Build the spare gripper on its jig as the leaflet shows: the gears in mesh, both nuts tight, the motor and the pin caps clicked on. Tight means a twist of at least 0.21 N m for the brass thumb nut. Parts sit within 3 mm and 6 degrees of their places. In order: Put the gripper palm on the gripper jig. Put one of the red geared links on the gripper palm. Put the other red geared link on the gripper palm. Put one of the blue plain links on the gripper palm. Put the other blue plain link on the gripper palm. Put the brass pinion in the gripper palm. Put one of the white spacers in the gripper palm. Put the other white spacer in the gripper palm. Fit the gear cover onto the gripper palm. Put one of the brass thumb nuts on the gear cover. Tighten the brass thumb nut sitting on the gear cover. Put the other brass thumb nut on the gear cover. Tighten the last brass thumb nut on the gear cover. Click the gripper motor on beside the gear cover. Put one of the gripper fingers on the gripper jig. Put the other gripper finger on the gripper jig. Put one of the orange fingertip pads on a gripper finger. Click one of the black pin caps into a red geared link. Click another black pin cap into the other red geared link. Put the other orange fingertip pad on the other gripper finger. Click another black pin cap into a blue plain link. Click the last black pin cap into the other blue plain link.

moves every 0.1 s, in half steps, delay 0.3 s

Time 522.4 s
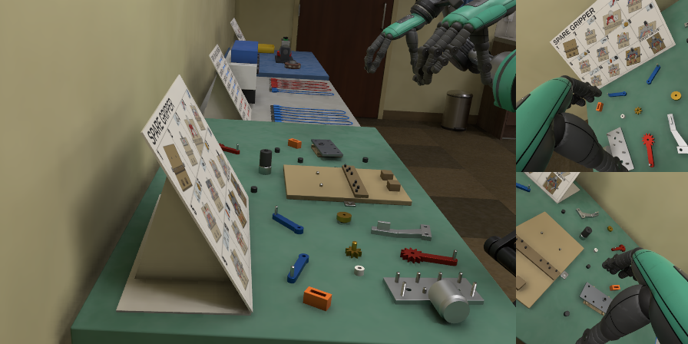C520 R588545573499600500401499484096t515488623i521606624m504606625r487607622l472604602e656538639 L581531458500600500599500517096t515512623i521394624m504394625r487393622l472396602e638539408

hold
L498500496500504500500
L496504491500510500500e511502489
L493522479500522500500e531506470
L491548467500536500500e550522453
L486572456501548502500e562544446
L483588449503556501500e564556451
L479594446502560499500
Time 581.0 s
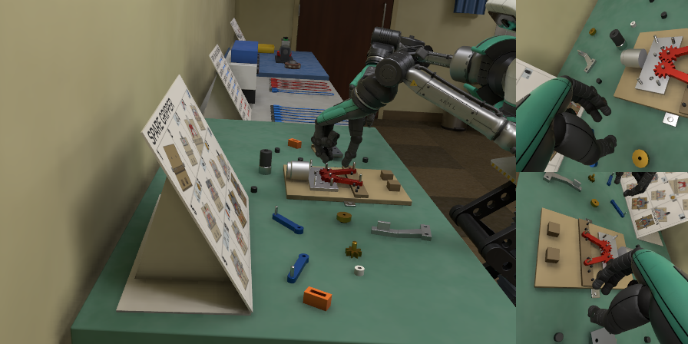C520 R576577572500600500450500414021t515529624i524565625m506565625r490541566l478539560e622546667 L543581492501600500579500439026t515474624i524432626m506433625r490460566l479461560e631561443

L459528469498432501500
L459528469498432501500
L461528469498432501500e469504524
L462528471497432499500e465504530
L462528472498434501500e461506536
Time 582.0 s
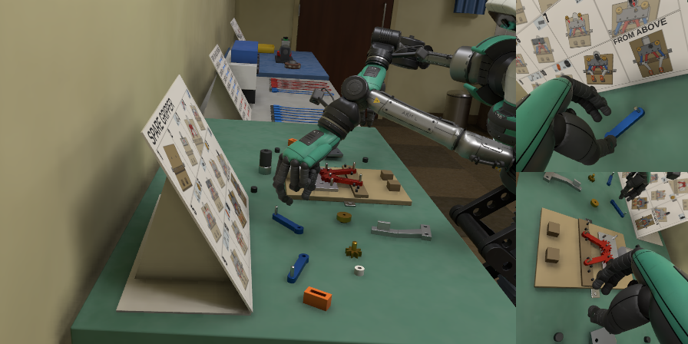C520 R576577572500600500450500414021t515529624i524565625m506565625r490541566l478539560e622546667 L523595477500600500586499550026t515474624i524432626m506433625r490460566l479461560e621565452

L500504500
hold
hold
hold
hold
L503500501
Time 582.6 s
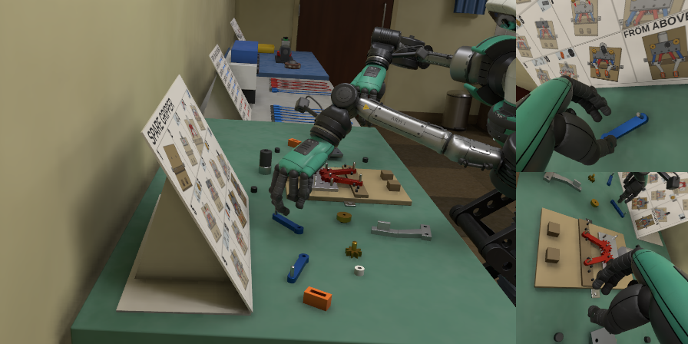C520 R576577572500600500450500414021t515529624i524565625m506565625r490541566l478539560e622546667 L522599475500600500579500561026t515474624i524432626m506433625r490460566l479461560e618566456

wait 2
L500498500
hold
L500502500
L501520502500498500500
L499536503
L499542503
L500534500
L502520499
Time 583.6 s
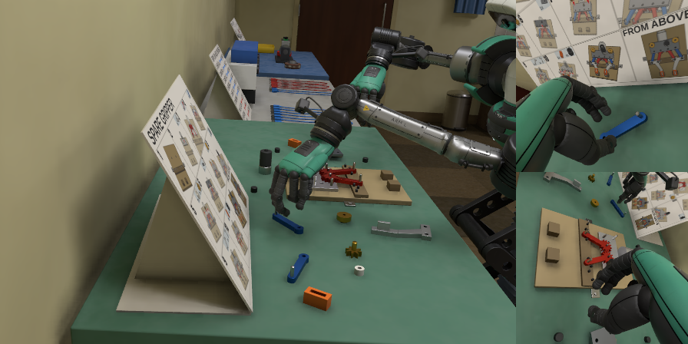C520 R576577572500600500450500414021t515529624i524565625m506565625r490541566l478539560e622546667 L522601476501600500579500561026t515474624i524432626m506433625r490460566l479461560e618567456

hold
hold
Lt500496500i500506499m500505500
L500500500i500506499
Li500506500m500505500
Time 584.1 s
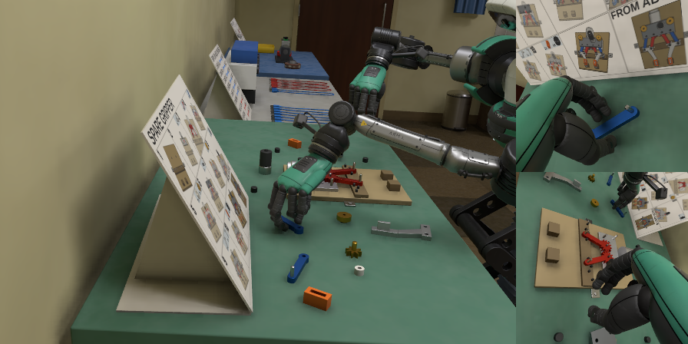C520 R576577572500600500450500414021t515529624i524565625m506565625r490541566l478539560e622546667 L522608476500600500579500562026t515474624i524432626m506433625r490460566l479461560e619569456

Lt500497500i500504500m500505500
Li500504500m500505500
Lt500497500i500505500m500505500
Lt500497500i500504500m500505500
Lt500501500i499505500m501500500
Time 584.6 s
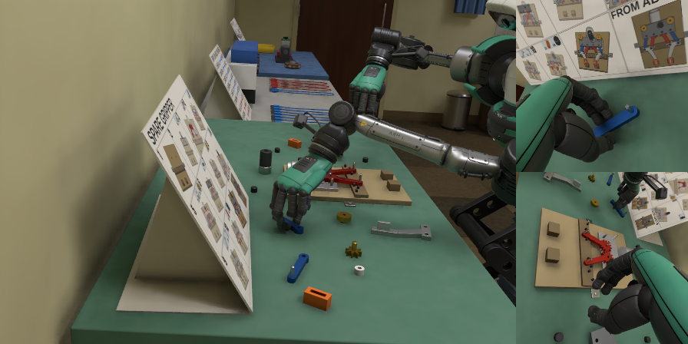C520 R576577572500600500450500414021t515529624i524565625m506565625r490541566l478539560e622546667 L522608476500600500579500562015t515469624i524439625m506440625r490460566l479461560e619569456

Lt500498499i499501499m500501499
Lt501492498i499502499m500503498r500500498l500500498
Lt502486496i499504498m499506497r500500497l501500497
hold
L500496500i499506498r500500497l501499497
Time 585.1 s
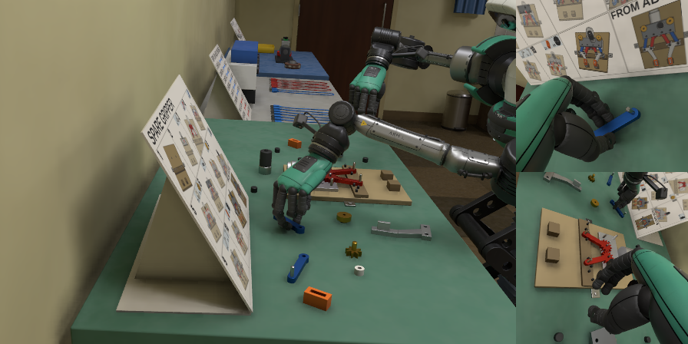C520 R576577572500600500450500414021t515529624i524565625m506565625r490541566l478539560e622546667 L522608476501600500579500562012t515470624i524443625m506443625r490460566l479461560e619569456

L500492500r500500497
L500482500t501489497l500500498
L500472500m500506498r500500497l500500498
L500466500
L502468499r500499497l500499498
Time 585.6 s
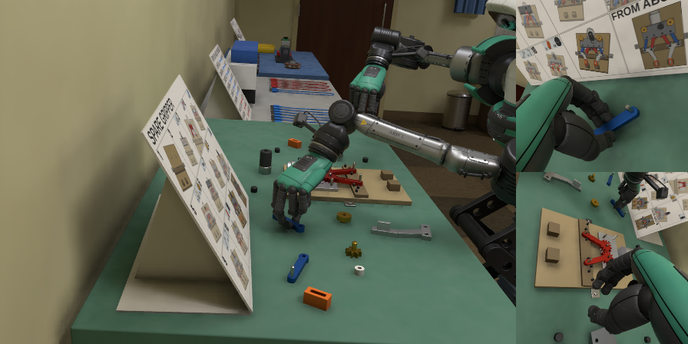C520 R576577572500600500450500414021t515529624i524565625m506565625r490541566l478539560e622546667 L522607476501600500579500562010t515468624i524443625m506443625r490460561l479460555e619569456

L500476500
L500488500
L501496502499500498500i499505498m500506497r500499499l500499498
hold
hold
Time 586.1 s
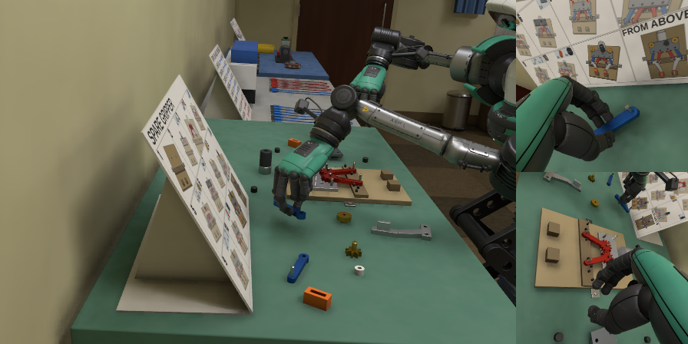C520 R576577572500600500450500414021t515529624i524565625m506565625r490541566l478539560e622546667 L522600476500600500579500562010t515468624i524443625m506443625r490459558l478459553e618567456

L502482499500508500500t500488497r499499499e503488492
L504466505500518500500e505482487
L513456527500532500500
L524460553500546500500
L532470578501558502500
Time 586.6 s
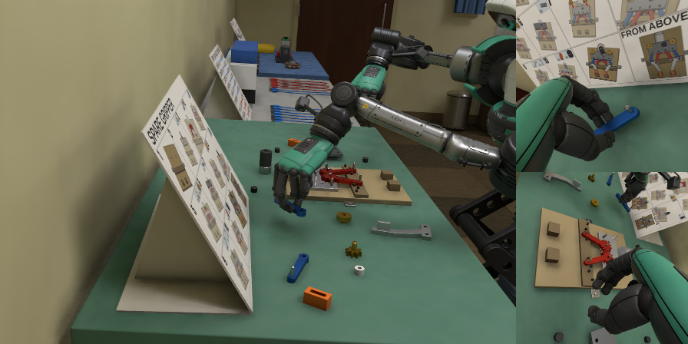C520 R576577572500600500450500414021t515529624i524565625m506565625r490541566l478539560e622546667 L522597476501600499581499559009t515468624i524443625m507443625r490458556l478458551e618566456

L540484591502564499500
L543494597502566499500
L543498597502566499500
L543500597501566497500e500502500
L543500597501568497500
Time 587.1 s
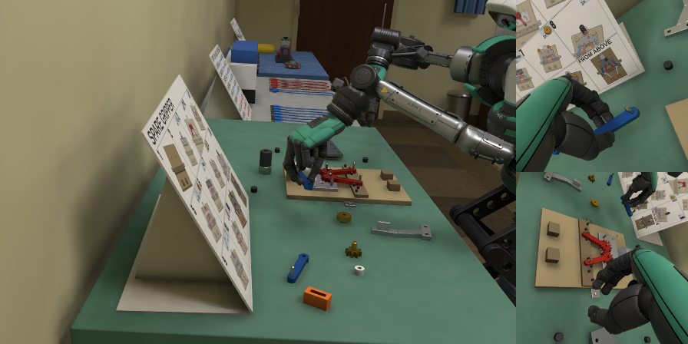C520 R576577572500600500450500414021t515529624i524565625m506565625r490541566l478539560e622546667 L529590494501600499599499515009t514468624i524443625m507443625r490458556l478458551e621564452

L543498597502568499500
L543500599502568499500
L542500600502568499500
L541500598502566499500
L542502595501564497500
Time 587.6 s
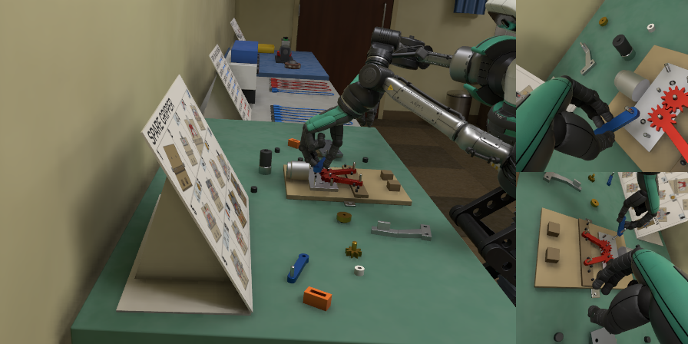C520 R576577572500600500450500414021t515529624i524565625m506565625r490541566l478539560e622546667 L540590519501600498590498456009t514468624i524443625m507443625r490458556l478458551e620566453

L540504591501562497500
L535510579504556498500
L526518563504546498500e480508534
L515526537502532499500
L507528517500520500500
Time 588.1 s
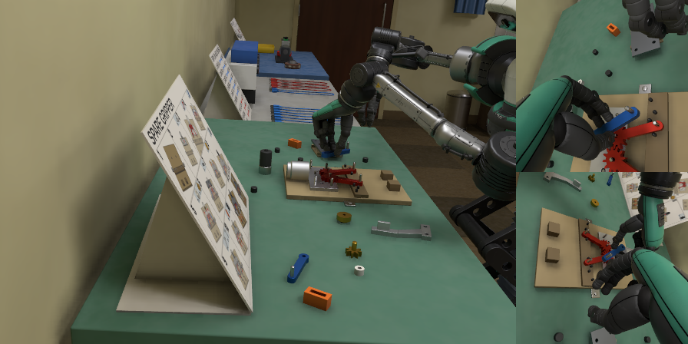C520 R576577572500600500450500414021t515529624i524565625m506565625r490541566l478539560e622546667 L551591544501600498551497414009t514468624i524443625m507443625r490458556l478458551e613569462

L503518503
hold
hold
hold
L501504502500498500500
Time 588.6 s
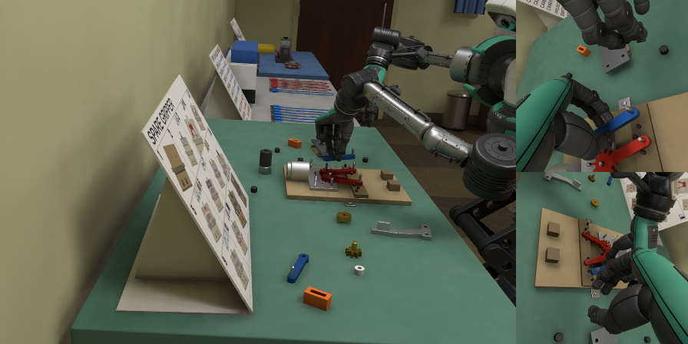C520 R576577572500600500450500414021t515529624i524565625m506565625r490541566l478539560e622546667 L554596551502600498531498405009t514468624i524443625m507443625r490458556l478458551e611571468

L503508503497496499500
L505508502
L503506501
hold
L498502501
L498502501
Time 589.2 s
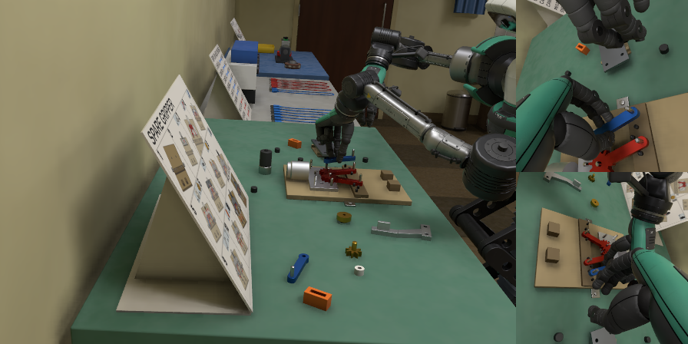C520 R576577572500600500450500414021t515529624i524565625m506565625r490541566l478539560e622546667 L554598551502600497533497406009t514468624i524443625m507443625r490458556l478458551e611572468

L497502499t501488496i499504499r500499499
L501500497
L503500497
L504500498
L503500503
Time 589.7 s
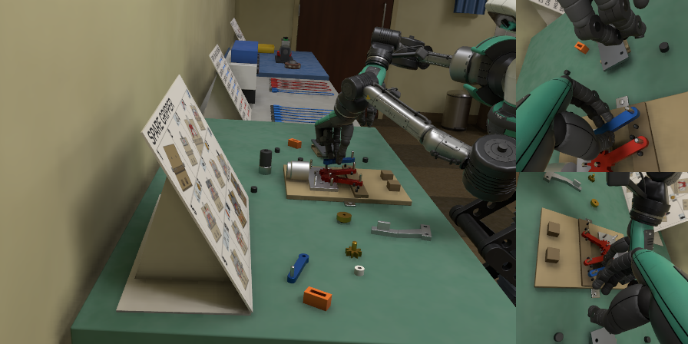C520 R576577572500600500450500414021t515529624i524565625m506565625r490541566l478539560e622546667 L554599551502600497533497406009t515468624i524443625m507443625r490458556l478458551e611572468

L501502502
hold
hold
hold
L500506500
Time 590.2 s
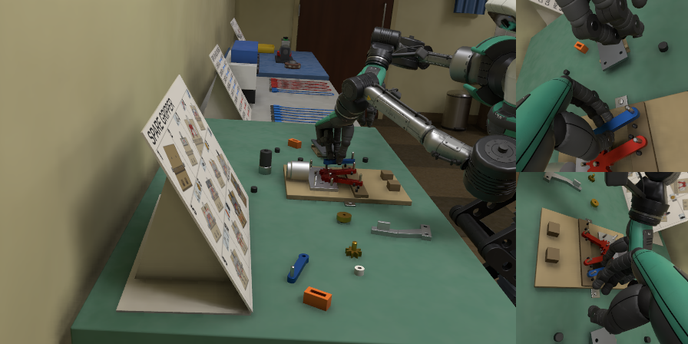C520 R576577572500600500450500414021t515529624i524565625m506565625r490541566l478539560e622546667 L554599551502600497533497406009t514467624i523442625m507443625r490457556l478458551e611572468

L500512500
L500516500
L500514500
L500510500
hold
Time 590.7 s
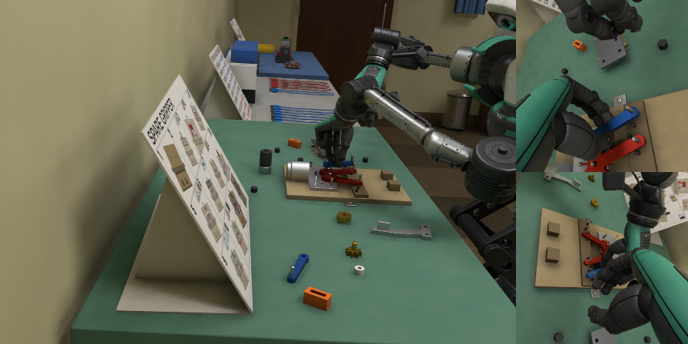C520 R576577572500600500450500414021t515529624i524565625m506565625r490541566l478539560e622546667 L554601551502600497533497406009t515467624i523442625m507443625r490457556l478458551e611573468

hold
Lt501492498i500504499m499506498
Lt500497499i500501499m500502499
Lt500501500i500499500m500499500
Lt500501500i500498500m500498500
Lt500501500i500498500m500498500
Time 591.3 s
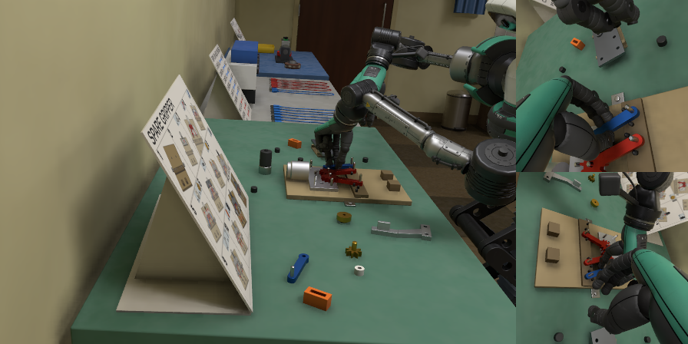C520 R576577572500600500450500414021t515529624i524565625m506565625r490541566l478539560e622546667 L554603551502600497533497406010t515467624i524442625m506443625r490457556l478458551e612574468

Lt500502500i500497500m500497500
Lt500502500m500497500
hold
Lt500499500
L502498499
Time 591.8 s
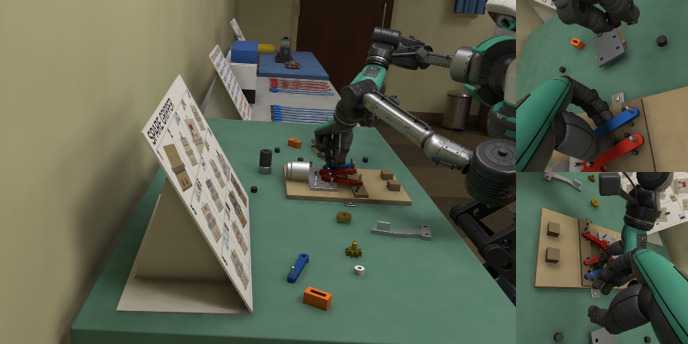C520 R576577572500600500450500414021t515529624i524565625m506565625r490541566l478539560e622546667 L554603551502600497533497406014t515470624i524440625m506441625r490457556l478458551e612574468

Li500498500m500498500r500501502l500501501
L500498500m500498500r500502504l500501504
L500498500m500498500l500501503
L500494500r500501506l501501505
L500486500t500501500
L500470500r500500504l500500503
L500454496500496500500l500500502
